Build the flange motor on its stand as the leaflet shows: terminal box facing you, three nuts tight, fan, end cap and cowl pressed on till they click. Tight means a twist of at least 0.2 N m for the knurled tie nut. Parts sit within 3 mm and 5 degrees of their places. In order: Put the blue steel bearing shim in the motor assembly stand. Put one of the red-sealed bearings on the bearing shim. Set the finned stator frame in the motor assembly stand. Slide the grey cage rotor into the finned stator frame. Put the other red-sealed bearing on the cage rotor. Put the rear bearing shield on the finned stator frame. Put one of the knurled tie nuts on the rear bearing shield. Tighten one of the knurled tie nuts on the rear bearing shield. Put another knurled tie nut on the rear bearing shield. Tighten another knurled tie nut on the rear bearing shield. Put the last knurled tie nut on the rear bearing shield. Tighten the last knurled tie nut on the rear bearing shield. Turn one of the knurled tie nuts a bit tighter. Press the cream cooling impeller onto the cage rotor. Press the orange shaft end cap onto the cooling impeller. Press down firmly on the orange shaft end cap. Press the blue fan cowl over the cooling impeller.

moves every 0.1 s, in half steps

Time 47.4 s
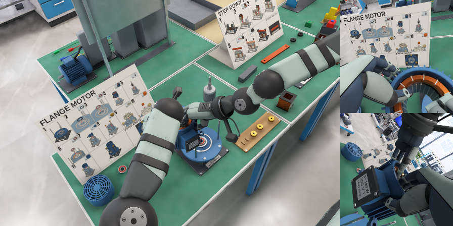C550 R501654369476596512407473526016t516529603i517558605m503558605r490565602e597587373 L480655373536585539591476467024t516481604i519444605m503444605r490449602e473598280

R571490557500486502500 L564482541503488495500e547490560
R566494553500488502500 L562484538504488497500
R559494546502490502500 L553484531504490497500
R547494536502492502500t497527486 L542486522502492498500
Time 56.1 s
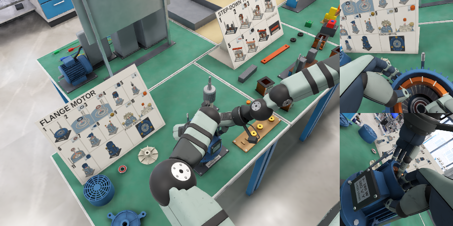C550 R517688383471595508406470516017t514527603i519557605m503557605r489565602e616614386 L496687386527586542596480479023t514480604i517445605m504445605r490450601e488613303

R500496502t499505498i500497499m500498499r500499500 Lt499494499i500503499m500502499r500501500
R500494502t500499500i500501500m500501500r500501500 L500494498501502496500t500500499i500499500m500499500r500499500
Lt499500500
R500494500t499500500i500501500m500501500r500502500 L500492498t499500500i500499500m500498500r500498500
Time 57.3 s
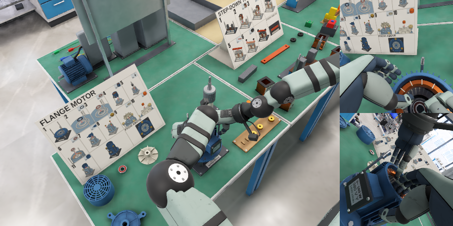C550 R518684384470595508406469516044t512510604i518566605m503566605r490573602e617612386 L496684386530586542595478478042t513489604i517434606m503433605r490434602e487611302

R501454496500502500500r500497500 L499456494
R506444497498506500500r500497500 L497446492502506502500
R514442500494510501500t500501500r500497500 L496444488502512502500t500501500i500499499m500499500r500499500
R529446502488518504500r500497500 L494448485505520503500
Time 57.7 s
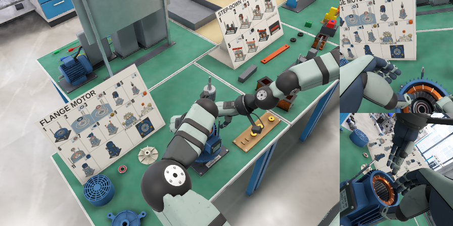C550 R520673384470595506407469522040t513513605i518566605m503566605r490569602e621607384 L495673385531585542594480472042t513488604i517434605m503433605r490433602e486605299

R541452504482528505500r500497500 L491456479505528507500r500499500
R555464506477538505500 L488468473508542511500i500499500
R562474507475542506500 L485478468508552513500
R559482506477540505500r500499500 L483484464510556513500
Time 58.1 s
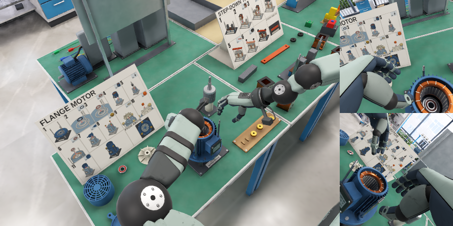C550 R531666386466594499419472551040t513513605i518566605m503566605r490567602e633605381 L493667379536586535581489443044t512489604i518433605m503432605r490432602e477601288

R549486505478534505500 L483490464510556513500e448512433
R537492503484526502500 L486492470510548513500e460516445
R525496503490516501500 L488494475508540511500e472514460
R512498500496508501500 L493496481505530507500
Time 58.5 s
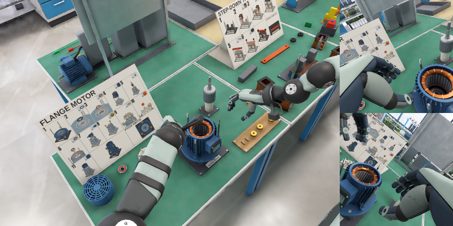C550 R538665387464593495429476567040t513513605i518566605m503566605r490566602e640606378 L490666373540588527559499419044t512489604i518433605m503432605r490432602e468603276

R504498499 L496498486503518504500
L499498492500508502500
R500498498500500500500
hold
hold
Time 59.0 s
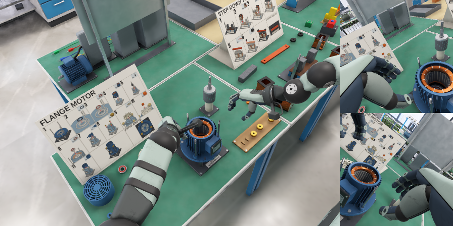C550 R538665387464593495430476567040t513513605i518566605m503566605r490566602e640605378 L490666372540588525554500416044t512489604i518433605m503432605r490432602e467603273

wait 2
R499498496 L497500496
hold
R499498496
hold
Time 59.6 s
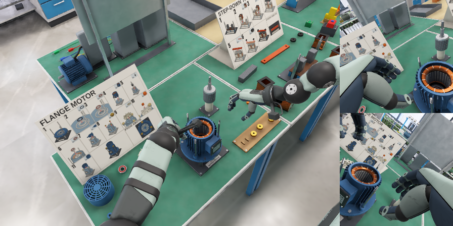C550 R538665387464593495430476567040t513513605i518566605m503566605r490566602e640605378 L490666372540588525554500416044t512489604i518433605m503432605r490432602e467603273

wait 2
Rt500498500i500503501m500501500r500499500
Rt500491501i501510502m501507501r500488495
Rt500483500i502518500m501516501r501472480
Rt500480498i502518498m502520500r502470464
Rt500485498i501513498m501517499r502481463
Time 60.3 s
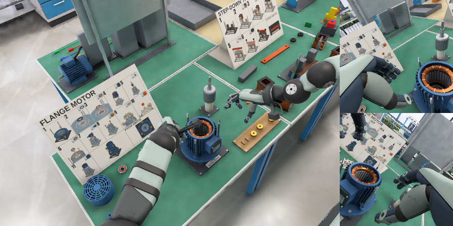C550 R538665387464593495430476567071t512498605i519583606m504580607r491539583e640605378 L490666372540588525554500416044t512489604i518433605m503432605r490432602e467603273

hold
hold
Rr500500495
Rr500501496
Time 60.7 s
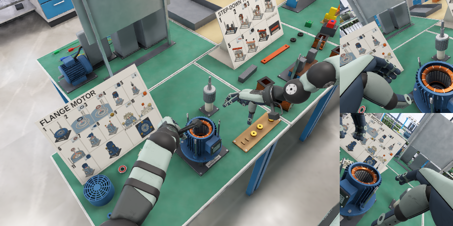C550 R538665387464593495430476567081t512490603i520588605m505590605r492533558e640605378 L490666372540588525554500416044t512489604i518433605m503432605r490432602e467603273

Lt500502501i500497501m500504499r500501500
Lt500509501i498490501m500515491r500513495
Lt500516500i496483500m501526477r501529481
Lt501518499i496483498m502526465r502530465
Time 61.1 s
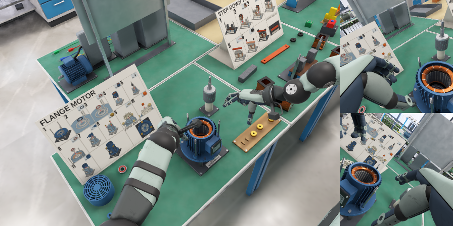C550 R538665387464593495430476567081t512490603i520588605m505590605r492534555e640605378 L490666372540588525554500416049t512497605i516422606m504448595r489447596e467603273

Lt500514498m502514470r502519462
Lm501505481r501507475
Li499498499
Lm500501496r500500495
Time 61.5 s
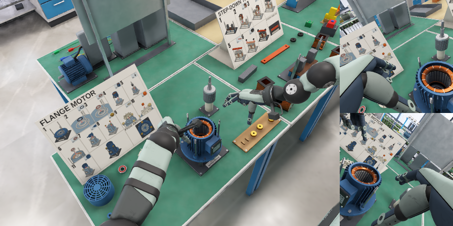C550 R538665387464593495430476567081t512490603i520588605m505590605r492534555e640605378 L490666372540588525554500416060t513510603i513413605m505463564r491467559e467603273

R502498500t500501501i500498501m500498500 Lt500499501i499502501
R505500509496504501500t500504501i500495501m500495500 Lt500495501i500505500m500500499
R511500523494510501500t500505501 Lt500492501i500508500
R522502543490518501500t500505501i500496500m500495500 Lt500489501i500509500
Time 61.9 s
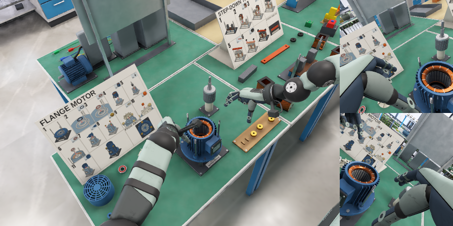C550 R539665389463593494432478570079t512492604i519583606m505586605r492534555e641606378 L490666372540588525554500416053t513507604i513419605m505463562r491466556e467603273

R531506564484524502500m500496500 Lt500490501i500510500
R534512586480530503500e514522500 Lt500493499i500510500
R528518601478534503500e499518506 L502498498t500494499i500511500
R515526609480534503500 Lt500492499i500511500
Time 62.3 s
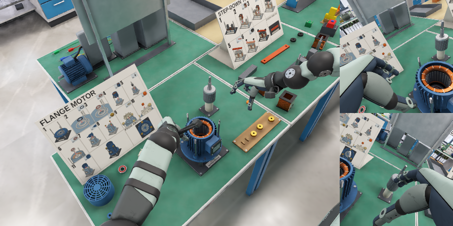C550 R545667404461591490446486583074t512495605i519581606m505582605r492534555e644610378 L490666372540588525554500416037t513497605i513430605m505463562r491466556e467603273

R498530611482530505500 Lt500490500i500505500
R479538608486526504500t500502500i500498500m500497500 Lt500490500i500505500
R468540600488520502500t500513502i500492501m500492500r500500498 L499498496i500501500
R463536582492514501500t500500499i501501500m501500500r500499500 Lt500493499i501511498m500500499r500500499
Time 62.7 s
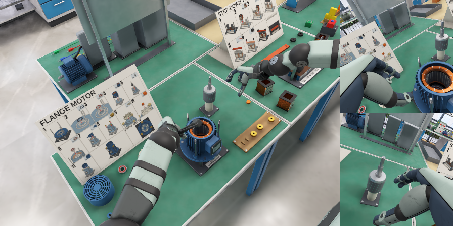C550 R542675430456588486466498594067t513499605i519579606m505579605r492534555e631610383 L490666372540588525554500416022t513485605i513439605m505463562r491466556e467603273

R465530566496512503500t500498499 Lt500501500i500501500m500501500
R474520546498508502500r500500501 Lt500499500i500501500m500500501
R484512529498506500500m500502500 Lt500496500i500502500m500500501
R493504511 Lt501482496i502516495m500500498r500500498
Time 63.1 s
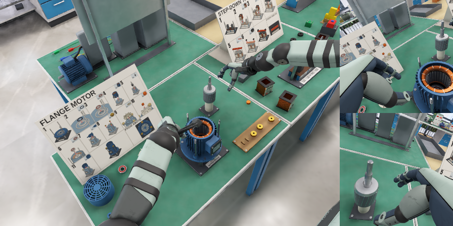C550 R536680441454588486471500596071t512498605i520581606m506581605r492534555e619613385 L490666372540588525554500416018t513484604i513442605m505464562r491466555e467603273

R498500500 Lt500498500i500499500m500500499r500500501
Lm500500501r500500501
Lm500500501
R499500496 Li499496501
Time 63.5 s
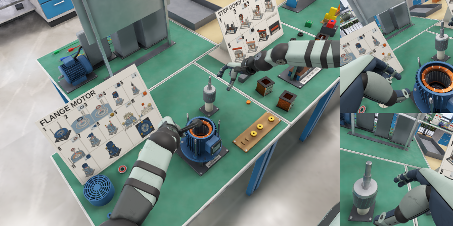C550 R536681442454588486472501596071t512497604i520582606m505581605r492534555e618613386 L490666372540588525554500416014t513479604i513442605m505464562r491466555e467603273

R489506495
R477514493
R460524491502500502500
R448534489
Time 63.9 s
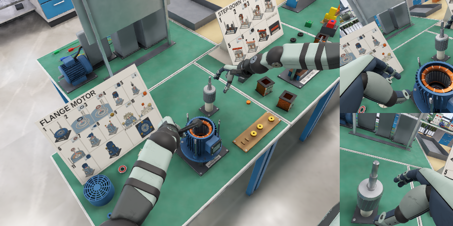C550 R532683441454588486472501596071t512497604i520582606m505581605r492534555e614615386 L490666372540588525554500416016t513481604i513441605m505464562r491466556e467603273

R448534489
R456528490
R473516494
R489508495
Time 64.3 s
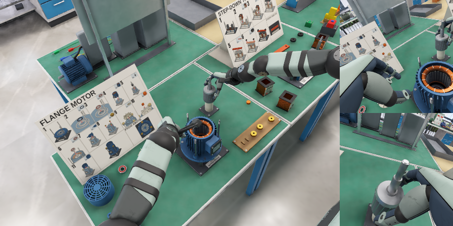C550 R522691440453587486472500596071t512497604i520582606m505581605r492534555e605619386 L490666372540588525554500416016t513481604i513441605m505464562r491466556e467603273

R497500496
hold
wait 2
Rt500503500i500497500m500497500
Rt500505500i500496500m500495500
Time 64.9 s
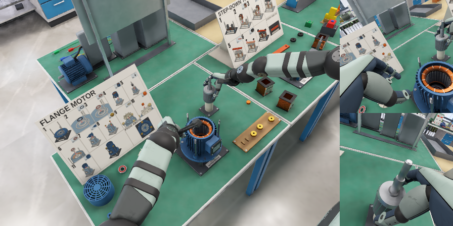C550 R521691440453587487472500596070t512498605i520581606m505581605r492534555e605619386 L490666372540588525554500416016t513481604i513441605m505464562r491466556e467603273

R502498498t500505500i500496500
Rt500505500i500496500m500495500
Rt500505500i500496500m500495500
Rt500505500i500496500m500495500
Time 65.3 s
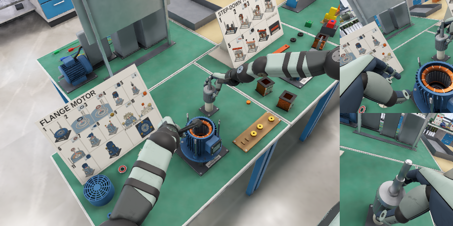C550 R521691440453587487472500596058t513504605i520575606m505574605r492534555e605619386 L490666372540588525554500416016t513481604i513441605m505464562r491466556e467603273

Rt500504500i500496500m500495500
Rt500504500i500496500m500495500
Rt500504500i500496500m500495500
Rt500499500i500496500m500500499
Rt500499500i500501500m500499500
Rt501515499i499495500m500493499r500500499
Rt502530495i499487499m500485497r500500497
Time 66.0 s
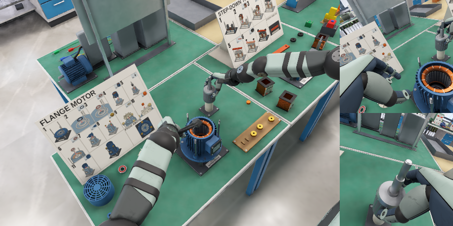C550 R521691440453587487472500596051t513507605i520571606m505570605r492534555e605619386 L490666372540588525554500416016t513481604i513441605m505464562r491466556e467603273

Rt503539489i498481497m499480495
Ri498481497m499480494
Rt503538488i498479496m499479494r500500498
Rr500500498
Rr500500498
hold
Rr500500498
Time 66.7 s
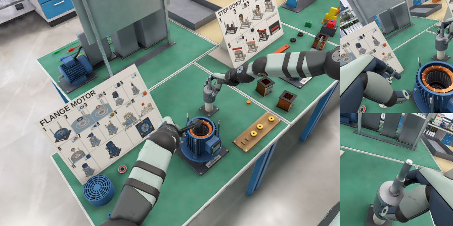C550 R521691440453587487472500596046t513510605i520569606m504569605r492534550e605619386 L490666372540588525554500416016t513481604i513441605m505464562r491466556e467603273

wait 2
Rt502538488r500501498
hold
R504498499
hold
Rr500501499
R502494498
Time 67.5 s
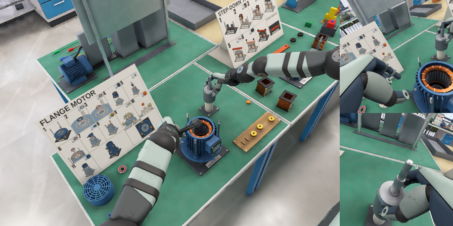C550 R521691440453587487472500596046t513510605i520569606m504569605r492535547e605619386 L490666372540588525554500416016t513481604i513441605m505464562r491466556e467603273

R502490498
R502478498
R502460498
R499436494
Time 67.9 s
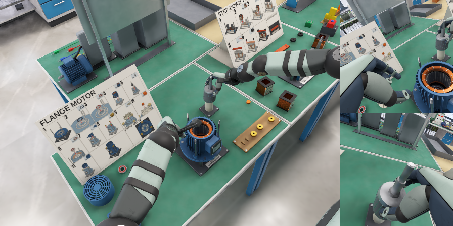C550 R522690440454588486472501596046t510510605i520569606m504569606r492536547e605618386 L489666372540588525554499416016t513481604i513441605m505464562r491466556e467603273

R499412490e511464494
R497398476e513458492
R493388463e510450488
R486388447t508538488i498481496m501478493
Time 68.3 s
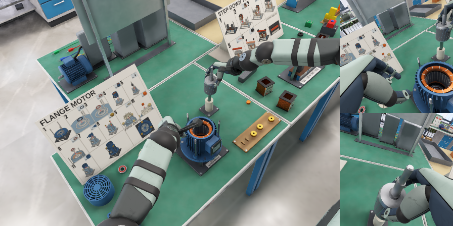C550 R521672436453587487472500596046t508510604i520568606m504570606r492536547e609609385 L490666372540588525554500416016t513481604i513441605m505464562r491466556e467603273

R483390436
R481406420
R479418406
R477436394t509538488
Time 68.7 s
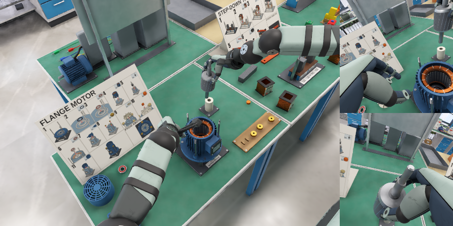C550 R517654421454588487472500596046t509510605i520568606m505570606r492536547e611597381 L490666372540588525554499416016t513481604i513441605m505464562r491466556e467603273

R474452391
R474476391
R477500394
R481524408
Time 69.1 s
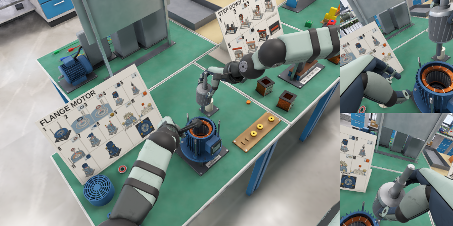C550 R512650398454588487472499596046t512510605i520568606m505569605r492536547e606590377 L490666372540588525554500416016t513481604i513441605m505464562r491466556e467603273

R486540427e462512503
R491552449e465526509
R497556468498498502500e471528510
R502552484
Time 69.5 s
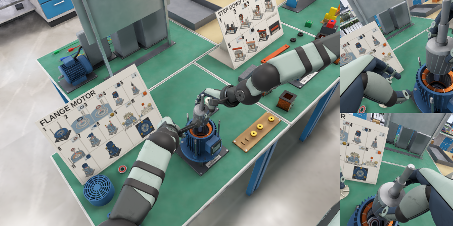C550 R509662387454588487472500596046t512510605i520568606m505569605r492536547e599594377 L489666372540588525554499416016t513481604i513441605m505464562r491466556e467603273

R505542493500500500500
R504526497
R504510497
hold
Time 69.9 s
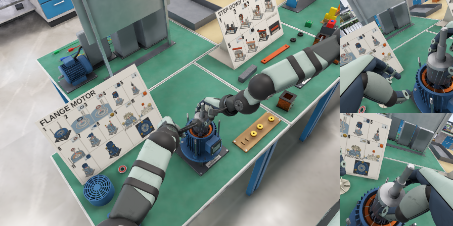C550 R509669387454588487472500596046t512510605i520568606m505569605r492536547e597597379 L490666372540588525554500416016t513481604i513441605m505464562r491466556e467603273

hold
hold
hold
R502492498
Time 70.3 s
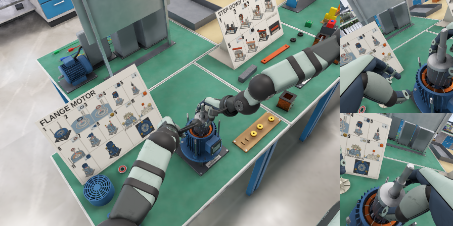C550 R509670386454588486472500596046t512510605i520568606m505569605r492536547e597597379 L489666372540588525554500416016t513481604i513441605m505464562r491466556e467603273

R502494498
R501496496
R501498496502500498500
R499500496501500496500
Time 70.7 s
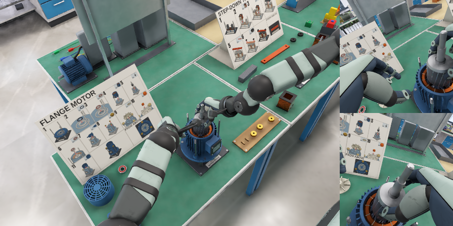C550 R509670386454588487472500596046t512510605i520568606m505569605r492536547e596597379 L489666372540588525554500416016t513481604i513441605m505464562r491466556e467603273

R499502496501500494500
R499500496501500494500
R501500496
R501502496500500498500
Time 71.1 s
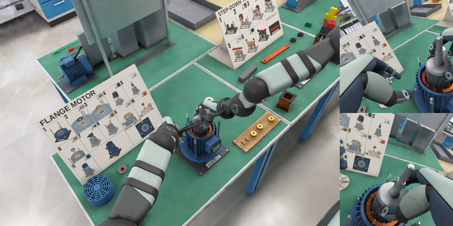C550 R508673386458590487472500596046t512510605i520568606m505569605r492536547e593597378 L489666372540588525554500416016t513481604i513441605m505464562r491466556e467603273

R504502497500500498500
R504502497
R504502497
R504502497
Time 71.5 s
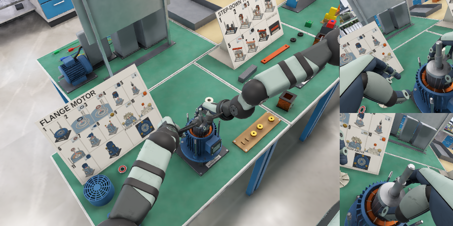C550 R508675386459590487472501596046t512510605i520568606m505569605r492536547e592598378 L489666372540588525554500416016t513481604i513441605m505464562r491466556e467603273

R504502497
R504502497
R504502497
R502500498
